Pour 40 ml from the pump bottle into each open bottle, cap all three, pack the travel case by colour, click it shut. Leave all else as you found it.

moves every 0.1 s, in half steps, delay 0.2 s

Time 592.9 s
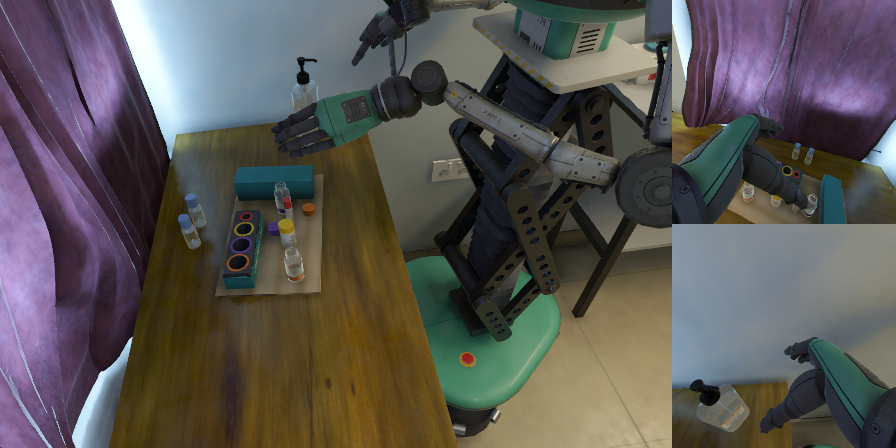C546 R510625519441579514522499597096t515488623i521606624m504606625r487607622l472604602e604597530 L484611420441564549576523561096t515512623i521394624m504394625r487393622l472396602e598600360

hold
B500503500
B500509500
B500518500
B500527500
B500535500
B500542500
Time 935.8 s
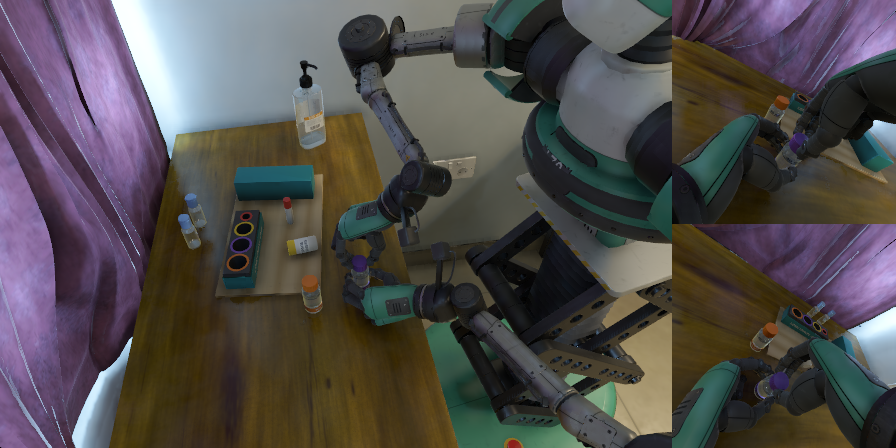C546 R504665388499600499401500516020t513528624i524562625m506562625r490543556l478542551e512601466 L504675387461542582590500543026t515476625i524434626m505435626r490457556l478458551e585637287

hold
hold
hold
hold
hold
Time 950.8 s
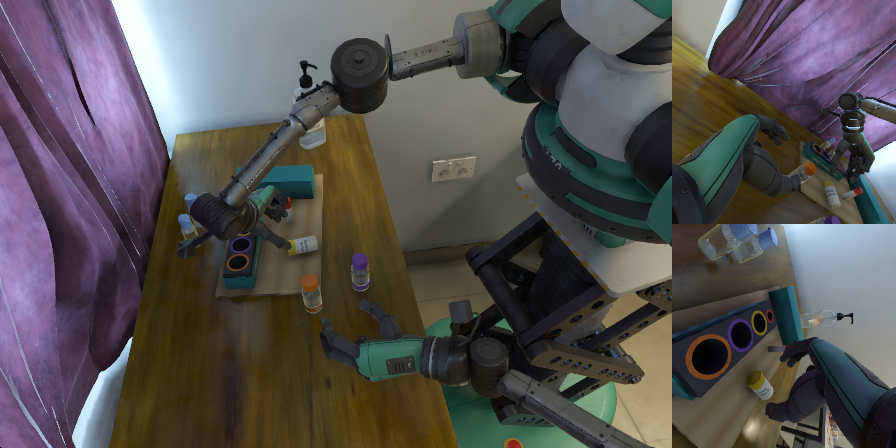C546 R467666409555582514475500597066t515506624i524587625m506587625r490540566l479539559e508595429 L498655352449524583585500553054t515488625i524418626m506419625r490460566l478461559e602622270

hold
hold
hold
hold
hold
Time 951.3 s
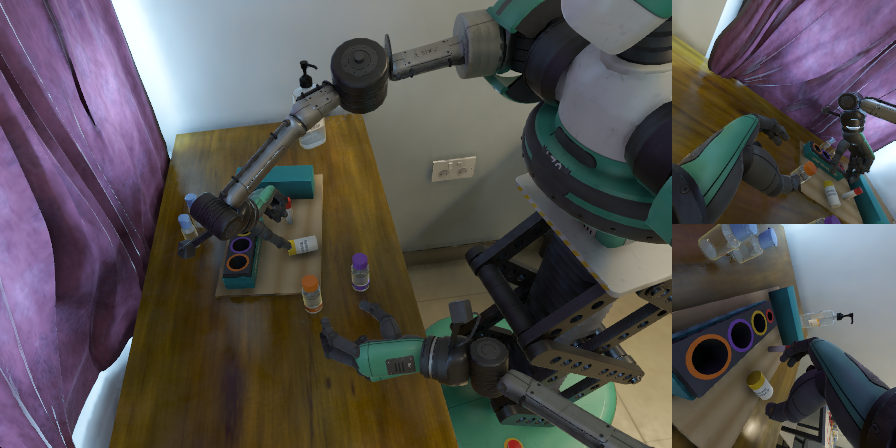C546 R467666409555582514475500597066t515506624i524587625m506587625r490540566l479539559e508595429 L498655352449524583585500553054t515488625i524418626m506419625r490460566l478461559e602622270

hold
hold
hold
hold
hold
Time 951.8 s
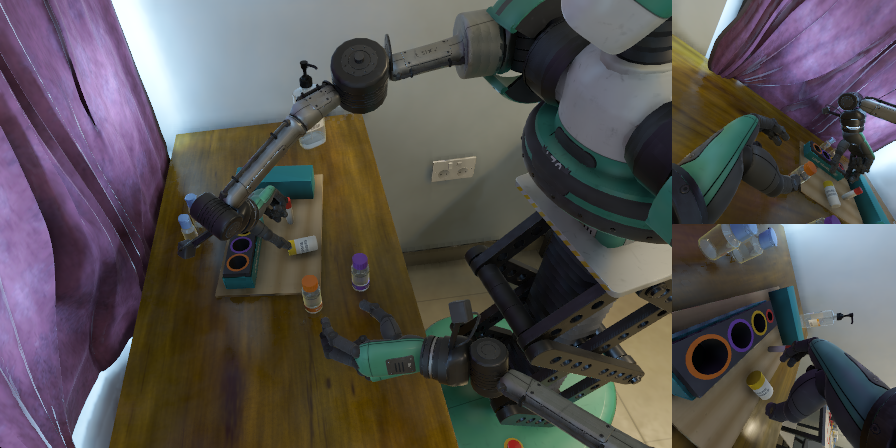C546 R467666409555582514475500597066t515506624i524587625m506587625r490540566l479539559e508595429 L498655352449524583585500553054t515488625i524418626m506419625r490460566l478461559e602622270

hold
hold
hold
hold
hold
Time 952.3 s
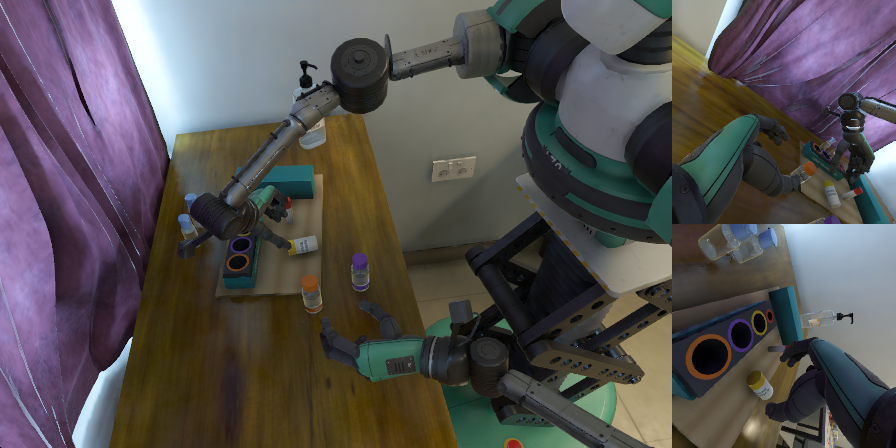C546 R467666409555582514475500597066t515506624i524587625m506587625r490540566l479539559e508595429 L498655352449524583585500553054t515488625i524418626m506419625r490460566l478461559e602622270

hold
hold
hold
hold
hold
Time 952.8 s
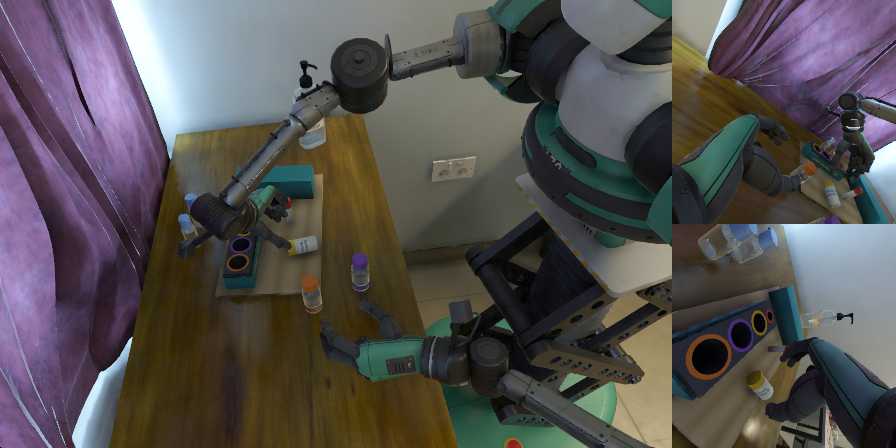C546 R467666409555582514475500597066t515506624i524587625m506587625r490540566l479539559e508595429 L498655352449524583585500553054t515488625i524418626m506419625r490460566l478461559e602622270

hold
hold
hold
hold
hold
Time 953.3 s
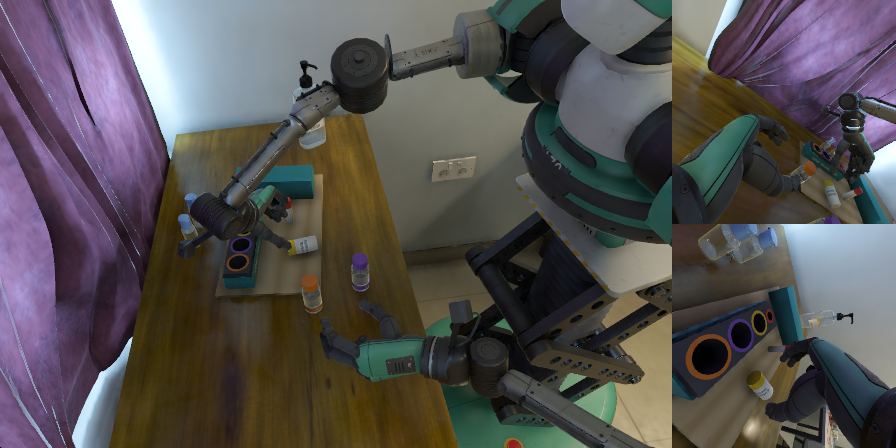C546 R467666409555582514475500597066t515506624i524587625m506587625r490540566l479539559e508595429 L498655352449524583585500553054t515488625i524418626m506419625r490460566l478461559e602622270

hold
hold
hold
hold
hold
